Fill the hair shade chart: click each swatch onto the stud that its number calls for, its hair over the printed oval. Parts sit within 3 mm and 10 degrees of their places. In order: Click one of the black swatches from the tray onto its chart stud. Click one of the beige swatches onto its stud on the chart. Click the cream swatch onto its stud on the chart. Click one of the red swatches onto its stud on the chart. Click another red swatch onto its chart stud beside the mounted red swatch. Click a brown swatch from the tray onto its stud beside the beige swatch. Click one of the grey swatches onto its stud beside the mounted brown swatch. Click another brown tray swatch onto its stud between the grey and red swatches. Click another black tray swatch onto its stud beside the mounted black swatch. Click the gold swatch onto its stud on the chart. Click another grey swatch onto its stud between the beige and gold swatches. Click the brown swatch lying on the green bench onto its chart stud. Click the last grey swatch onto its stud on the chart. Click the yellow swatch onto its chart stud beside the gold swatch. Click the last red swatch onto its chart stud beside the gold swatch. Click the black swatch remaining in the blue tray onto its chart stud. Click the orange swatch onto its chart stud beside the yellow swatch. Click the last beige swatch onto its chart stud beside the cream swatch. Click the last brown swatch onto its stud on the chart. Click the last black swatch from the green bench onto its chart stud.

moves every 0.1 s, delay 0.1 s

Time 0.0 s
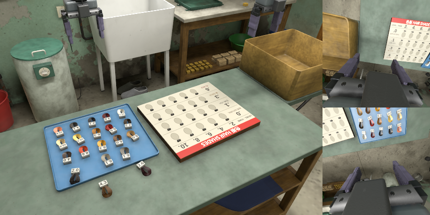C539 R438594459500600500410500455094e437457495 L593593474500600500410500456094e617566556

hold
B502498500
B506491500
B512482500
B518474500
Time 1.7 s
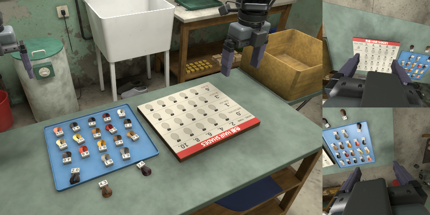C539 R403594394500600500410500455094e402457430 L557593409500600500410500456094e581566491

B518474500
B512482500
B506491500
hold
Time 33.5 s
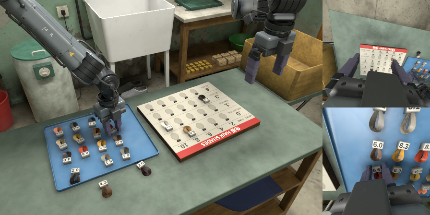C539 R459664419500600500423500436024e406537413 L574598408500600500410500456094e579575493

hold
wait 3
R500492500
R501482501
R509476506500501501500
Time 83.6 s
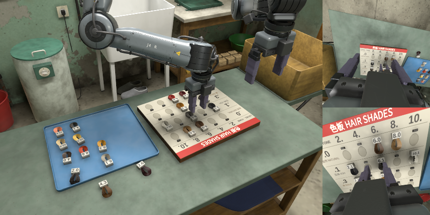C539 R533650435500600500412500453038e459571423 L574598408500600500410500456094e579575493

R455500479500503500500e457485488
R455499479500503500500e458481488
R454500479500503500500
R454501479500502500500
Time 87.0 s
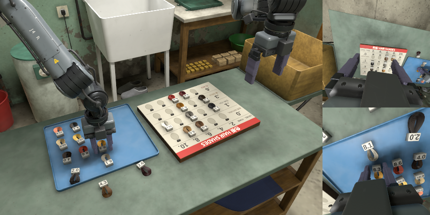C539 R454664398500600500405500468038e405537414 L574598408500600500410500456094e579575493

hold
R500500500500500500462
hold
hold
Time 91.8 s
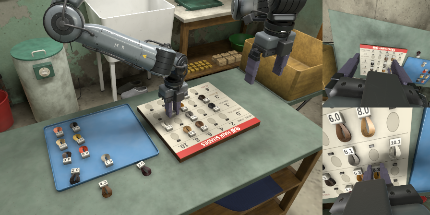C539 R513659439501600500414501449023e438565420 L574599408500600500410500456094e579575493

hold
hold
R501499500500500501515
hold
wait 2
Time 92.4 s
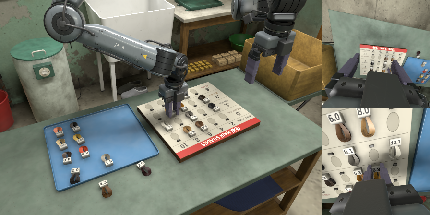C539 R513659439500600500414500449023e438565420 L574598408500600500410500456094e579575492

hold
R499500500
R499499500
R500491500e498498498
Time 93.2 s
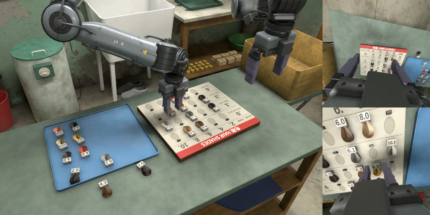C539 R512653437500600500414500449038e436564420 L575598408500600500410500456094e579575493

R468494465500501500500
R467497464
R467498464e476475485
R467499464e478475486
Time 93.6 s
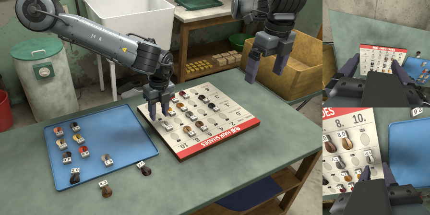C539 R500650425500600500413500450038e424556416 L574598408500600500410500456094e579575493

R466500464500501500500e479476489
R466501465
R467502464
R467503464
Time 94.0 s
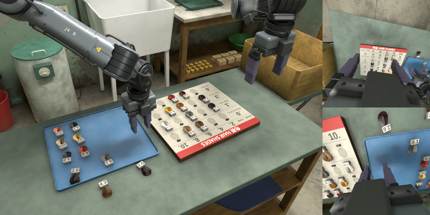C539 R485650409500600500413500451038e415545410 L574598408500600500410500456094e579575493

R467504465500501500500
R468506467
R470508468
R476511475
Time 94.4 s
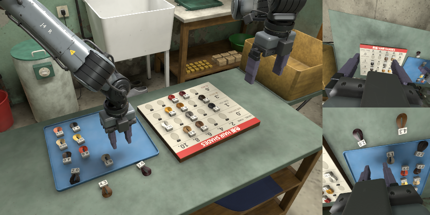C539 R469652391500600500413500451038e410537408 L574598408500600500410500456094e579575493

R483513483499501500500
R493513492
R498511498
R500506500
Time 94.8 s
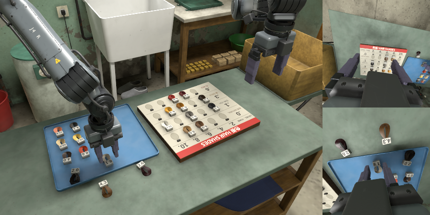C539 R461657383500600500412500452038e410537408 L574598408500600500410500456094e579575493

hold
hold
hold
R500506500500498500500
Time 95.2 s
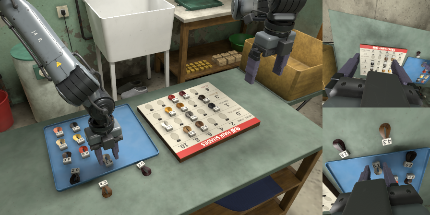C539 R461658383500600500412500452038e410538408 L574598408500600500410500456094e579575493

R500512501
R500514501500498500500
R499512501
R500506500
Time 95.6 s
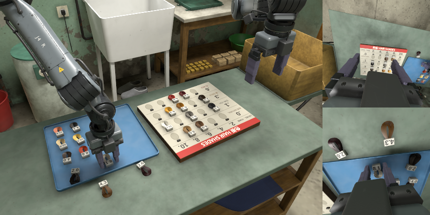C539 R461663383500600500414500449038e412541409 L574598408500600500410500456094e579575493

hold
R500500499
R500500499500500500462
R500500500
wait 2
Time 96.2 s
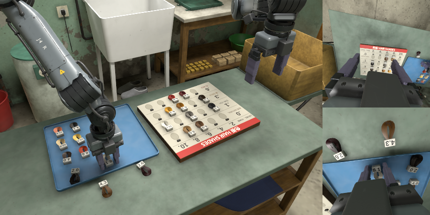C539 R461664383500600500414500449038e413542409 L574598408500600500410500456094e579575493

hold
hold
hold
hold
R500491500
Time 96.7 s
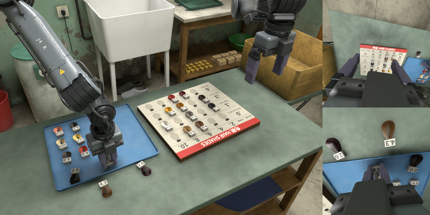C539 R461664383500600500414500449023e413542409 L574598408500600500410500456094e579575493

R501482501
R508477505e494488495
R517477512
R529480519
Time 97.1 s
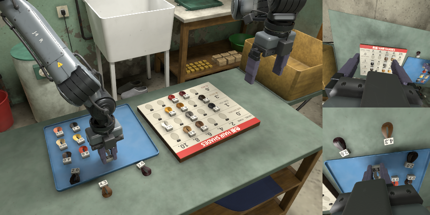C539 R462659383500600500414500450023e410538408 L574598408500600500410500456094e579575493

R535485524
R539489527
R540492527
R540494528
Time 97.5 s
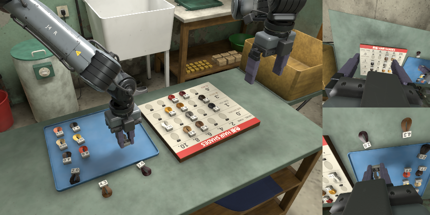C539 R477650394500600500414500449023e413541408 L574598408500600500410500456094e579575493

R539496528
R539498527e527523501
R540499527
R540500528
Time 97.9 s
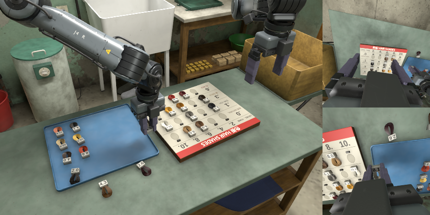C539 R494648406500600500414500450023e423551409 L574599408500600500410500456094e579575493

R539502528
R538504527
R536505525
R529508520e528513506
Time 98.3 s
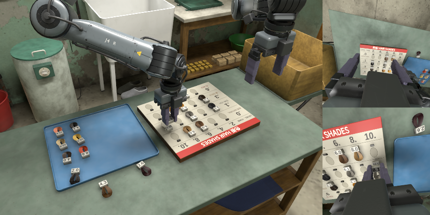C539 R512649418500600500414500449023e437561413 L574598408500600500410500456094e579575492

R520511514
R510511507
R503510503
R500506500
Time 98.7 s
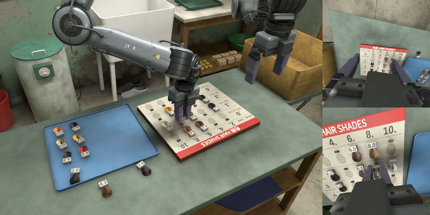C539 R521653425500600500414500449023e446565415 L574598408500600500410500456094e579575492

hold
hold
hold
R500504500
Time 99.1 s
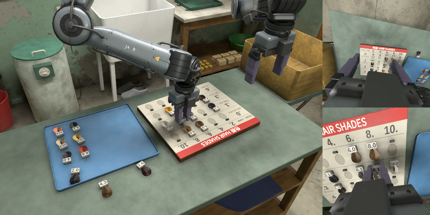C539 R521655425500600500414500449023e446565415 L574598408500600500410500456094e579575493

R500507500
R499507500
R499507500
R498509501
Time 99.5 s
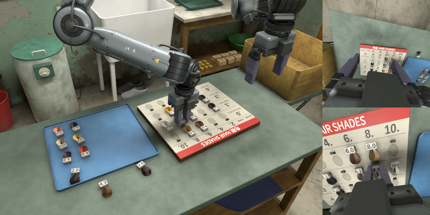C539 R521658425500600500414500449023e446565415 L574598408500600500410500456094e579575493

R497510501
R495510501
R493513502
R492514502
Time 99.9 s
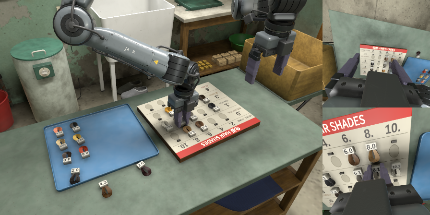C539 R521659425501600500414500449023e446565415 L574598408500600500410500456094e579575493

hold
R495510501
R498505501
R499502500
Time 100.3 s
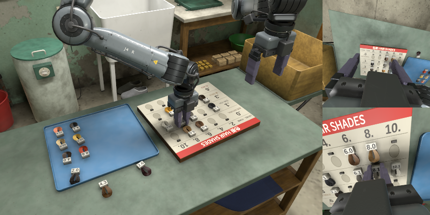C539 R521659425501600500414501449023e446565415 L575599408500600500410500456094e579575493

R501499500
hold
R501499500500500501500
hold
hold
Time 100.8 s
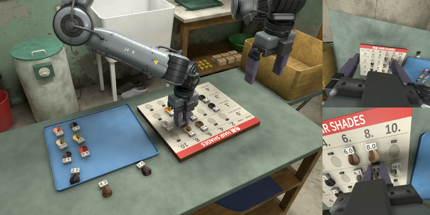C539 R521659425501600500414500449023e446565415 L574598408500600500410500456094e579575492

R501499500500500501515
hold
hold
hold
R500500500
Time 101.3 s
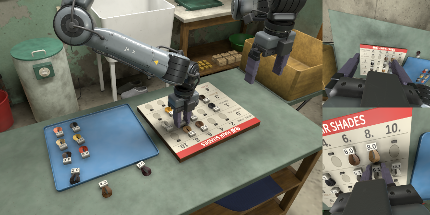C539 R521659425500600500414500449037e446565415 L574598408500600500410500456094e579575492

hold
R499495500
R499487500
R495484495500493500500
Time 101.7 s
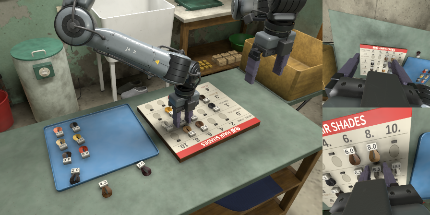C539 R521658425500600500414500449038e447566415 L574598408500600500410500456094e579575492

R488486488500480500500e492488482
R480489479500468500500
R472492472500460500500
R469495470501456501500
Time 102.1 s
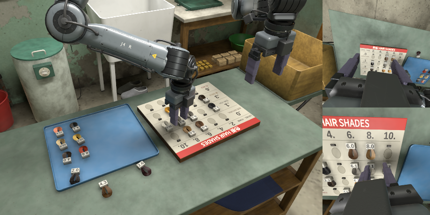C539 R516652420500600499431500427038e443561409 L574598408500600500410500456094e579575493

R468497469500454501500
R469498469500454500500
R468499469500455500500
R469499469500455500500
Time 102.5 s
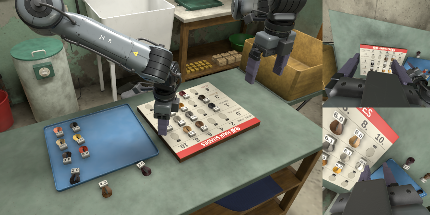C539 R503650406500600500493500400038e433549398 L574598408500600500410500456094e579575493

R469500469500454500500
R468501469500454500500
R468501469500455500500e488476489
R469502469500455501500
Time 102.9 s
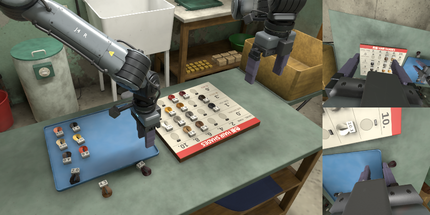C539 R490650394500600500551500414038e425538393 L574598408500600500410500456094e579575493

R469502468500454500500
R469504469500454500500
R468505469500454500500
R471506471500456500500
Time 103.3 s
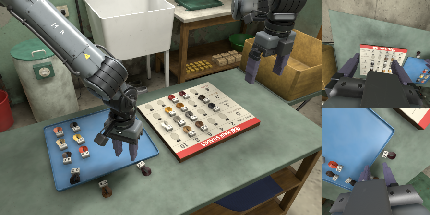C539 R475651379500600500597500475038e421529390 L574598408500600500410500456094e579575492

R473507474500460500500
R478510479500465500500
R484512484500471500500
R491512490499481500500
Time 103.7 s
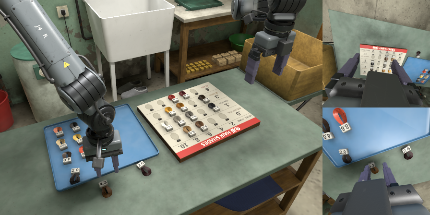C539 R463654367500600500594500535038e421526388 L574598408500600500410500456094e579575493

R496511496499492500500
R499509500
hold
hold
